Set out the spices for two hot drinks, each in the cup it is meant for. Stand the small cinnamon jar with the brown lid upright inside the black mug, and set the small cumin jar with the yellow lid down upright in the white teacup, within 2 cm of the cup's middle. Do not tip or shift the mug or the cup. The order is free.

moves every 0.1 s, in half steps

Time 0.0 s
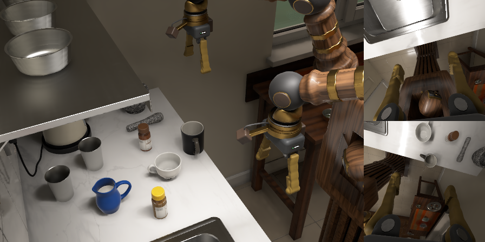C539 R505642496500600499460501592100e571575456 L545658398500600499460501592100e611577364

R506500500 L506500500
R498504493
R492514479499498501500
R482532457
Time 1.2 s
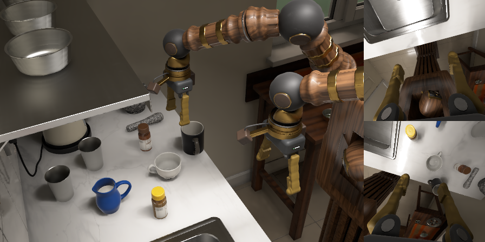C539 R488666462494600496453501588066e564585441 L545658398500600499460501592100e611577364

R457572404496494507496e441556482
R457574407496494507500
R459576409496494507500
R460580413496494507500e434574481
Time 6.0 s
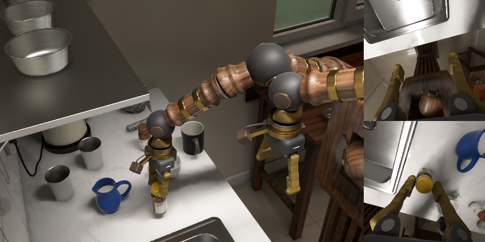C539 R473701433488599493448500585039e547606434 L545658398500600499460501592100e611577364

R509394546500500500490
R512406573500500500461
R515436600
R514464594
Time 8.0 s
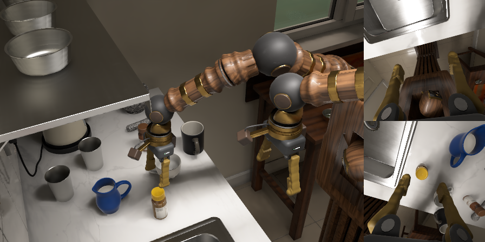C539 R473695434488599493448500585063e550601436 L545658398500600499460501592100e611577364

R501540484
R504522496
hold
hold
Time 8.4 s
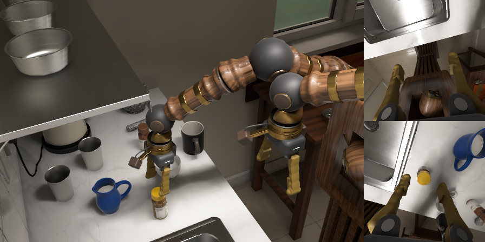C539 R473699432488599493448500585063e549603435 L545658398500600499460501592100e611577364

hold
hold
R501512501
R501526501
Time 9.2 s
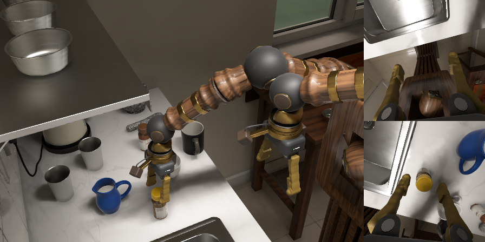C539 R473708432488599493448500585063e546608434 L545658398500600499460501592100e611577364

R506514503
hold
hold
R503498503500500500460
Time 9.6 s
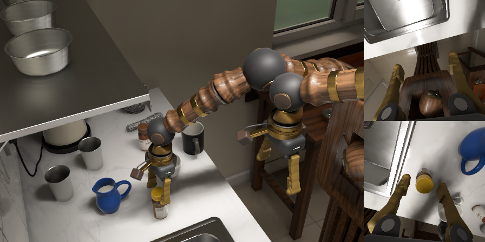C539 R473709432488599493448500585062e545609434 L545658398500600499460501592100e611577364

R503498503500500500460
R503498503500500500460
R504498501499500501460
hold
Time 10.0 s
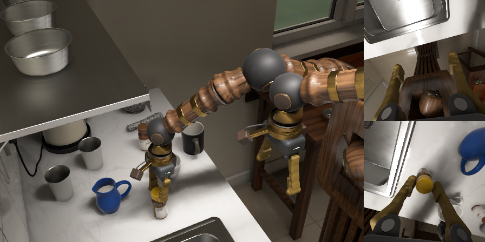C539 R473709432488599493448500585038e545609434 L545658398500600499460501592100e611577364

hold
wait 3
R504480501
R503458503
R505424510
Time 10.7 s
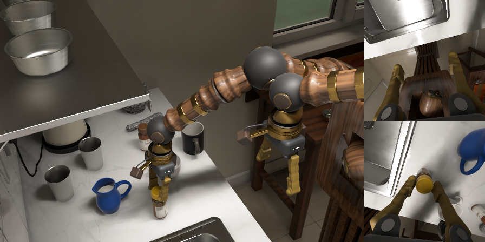C539 R473707432488599493447500585038e546607435 L545658398500600499460501592100e611577364

R508400521
R509394546
R512404573e497478530
R515434600e486484542
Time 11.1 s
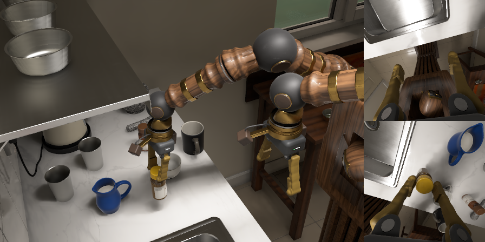C539 R474690438488599493448500585038e551598438 L545658398500600499460501592100e611577364

R518460617
R519482625
R519494625
R517502612
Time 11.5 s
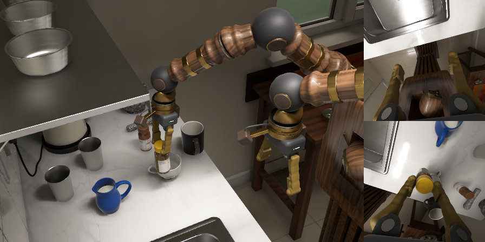C539 R476686458488599492447500585038e551591449 L545658398500600499460501592100e611577364

R517508594
R513514566
R511516542
R505512521
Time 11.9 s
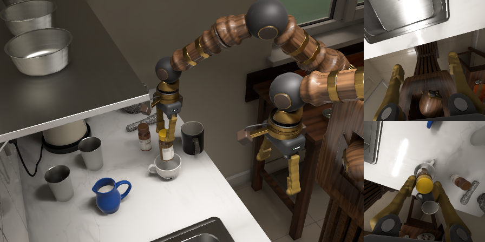C539 R478688472488599492447500585038e549590458 L545658398500600499460501592100e611577364

hold
hold
hold
R504516501
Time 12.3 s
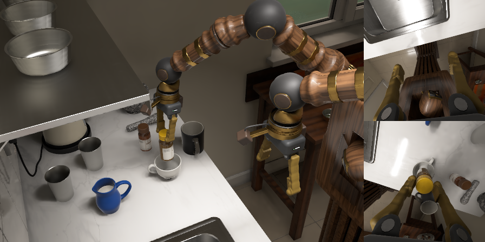C539 R478689473488599493447500585038e549591459 L545658398500600499460501592100e611577364

R504536501e460548485
R504558501
R503568500
R504568501
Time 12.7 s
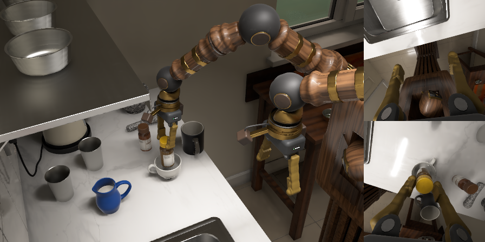C539 R478698472488599493447500585038e545595458 L545658398500600499460501592100e611577364

R504558504
R504542504
R504528501
R504514501
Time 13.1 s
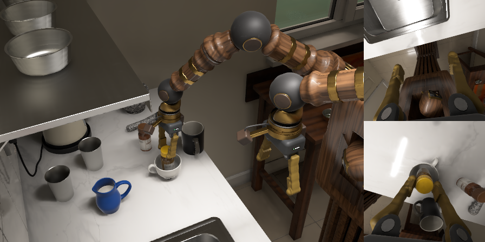C539 R478707473488599493447500585038e541599460 L545658398500600499460501592100e611577364

hold
hold
R503500503500500500524
hold
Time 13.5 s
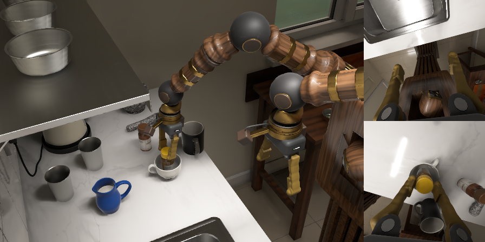C539 R478707472488599493447500585040e541599460 L545658398500600499460501592100e611577364

hold
hold
R504494501
R504478501
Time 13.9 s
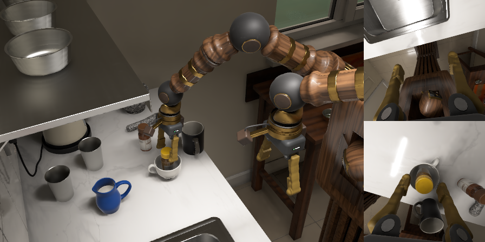C539 R478708472488599493447500585062e541599460 L545658398500600499460501592100e611577364

R502456507500502500500
R488432525500508500500
R473422551500516500500
R454438580500522500500e468538517
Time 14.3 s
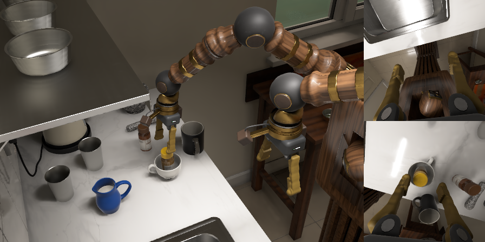C539 R476698476488599493451500587062e543596461 L545658398500600499460501592100e611577364

R440464602500524500500e446564535
R432488614500526500500e435586551
R430498615500526500500e432598563
R441508606501524501500e436604561
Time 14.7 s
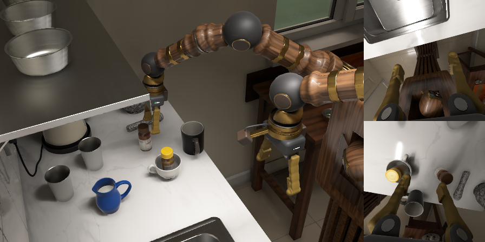C539 R465694494488599495464501593062e536603470 L545658398500600499460501592100e611577364

R453516590501520501500
R470524562
R483524536500506503500
R497518516
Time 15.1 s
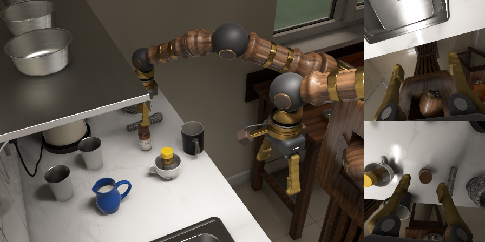C539 R457698506488599496473500596062e531613478 L545658398500600499460501592100e611577364

hold
R504500501
hold
hold
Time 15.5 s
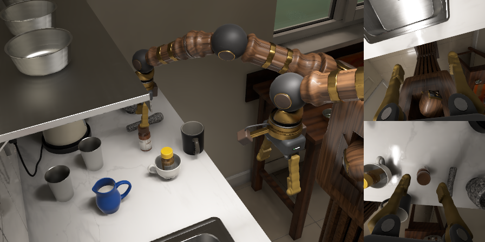C539 R457699507487599496473500596062e531614479 L545658398500600499460501592100e611577364

R506512500
R506524500
R506538500
R506542500
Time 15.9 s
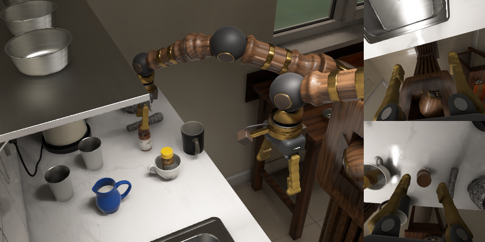C539 R457703507487599496473500596062e530616479 L545658398500600499460501592100e611577364

R506536500
R506526500
R504512501
hold
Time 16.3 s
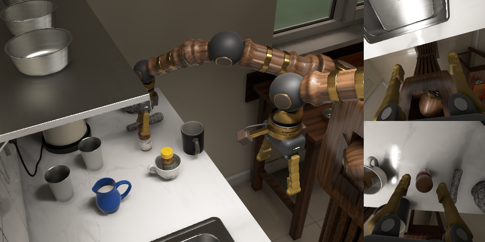C539 R457708506487599496473500596062e529619480 L545658398500600499460501592100e611577364

hold
R507498501500500500460
R507498501500500500460
R507498501500500500460
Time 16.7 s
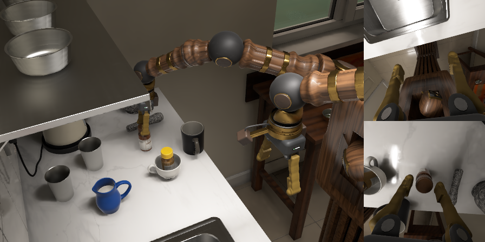C539 R457708506487599496473500596041e529619480 L545658398500600499460501592100e611577364

R506496500500502500460
hold
hold
hold
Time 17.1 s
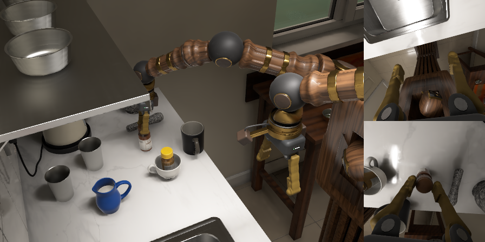C539 R457708506487599496474500596038e529619479 L545658398500600499460501592100e611577364

hold
hold
R506480503
R506458503
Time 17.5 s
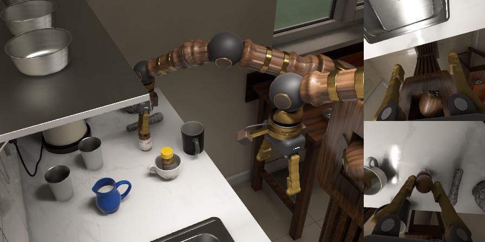C539 R457708506487599496474500596038e529619479 L545658398500600499460501592100e611577364

R507424501
R510400501
R518382501e511474485
R532380497e516464479
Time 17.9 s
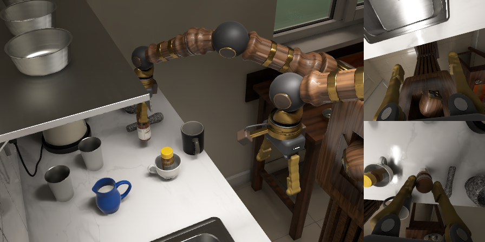C539 R457693507487599496474500597038e532611479 L545658398500600499460501592100e611577364

R559394497e528448472
R586416494e541438467
R610444495e548434462
R621468494
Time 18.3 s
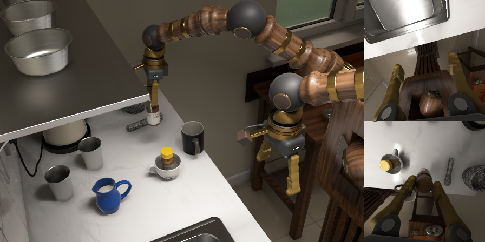C539 R469678505486599496474500597038e542595474 L545658398501600499460501592100e611577364

R627488494
R626498493
R614504496
R598510497
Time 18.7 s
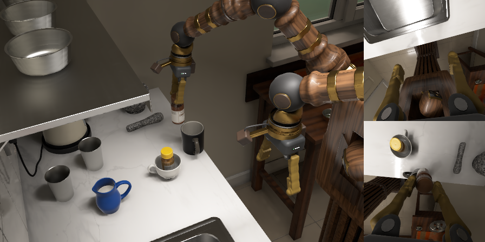C539 R490677504486599496474500597038e555583470 L545658398501600499460501592100e611577364

R569516498
R542518498e488512484
R521512500e476520481
hold
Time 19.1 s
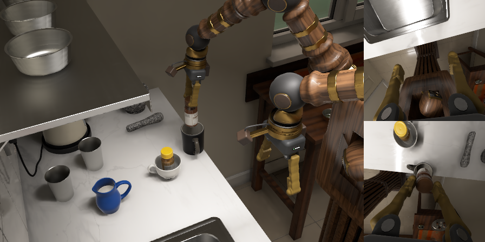C539 R499680503487599496474500597038e559580470 L545658398500600499460501592100e611577364

hold
R504498501
hold
hold
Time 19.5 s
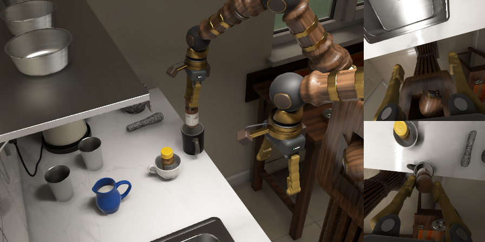C539 R499680503487599496474500596038e559580470 L545658398500600499460501592100e611577364

hold
R503500503
R504514504
R504534504
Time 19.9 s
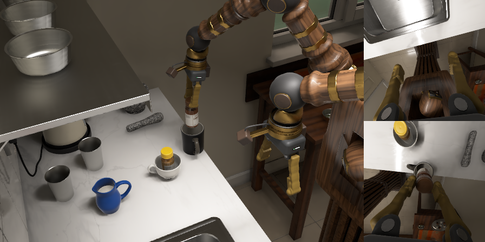C539 R499681503487599496474500596038e559580470 L545658398500600499460501592100e611577364

R504562504
R503582503
R503588503
R503582503
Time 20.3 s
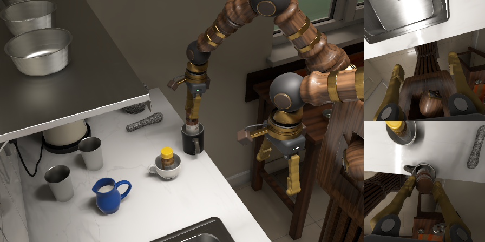C539 R499694503487599496474500596038e553585475 L545658398500600499460501592100e611577364

R504568504
R506556503
R506540503
R504526501e462536485
